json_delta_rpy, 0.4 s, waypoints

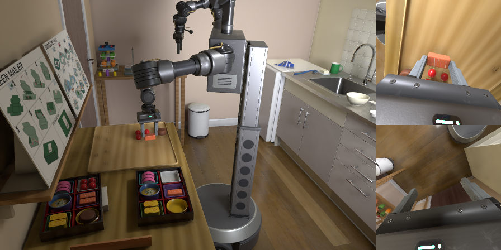R 365 -484 347, 0 0 -100, 0 100 0, 110. L 408 298 76, 0 0 -100, 88 47 0, 55. Base. Camera 79 1567 753, 9 -90 -43, -99 -11 2

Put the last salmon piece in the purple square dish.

{"right": {"position": {"x": -0.7, "y": 0.9, "z": 0.8}, "rotation": {"roll": -0.1, "pitch": -0.1, "yaw": 0.0}}, "left": {"position": {"x": -65.6, "y": 128.9, "z": 25.3}, "rotation": {"roll": -0.3, "pitch": 0.2, "yaw": -3.7}, "grip": 0.49}}
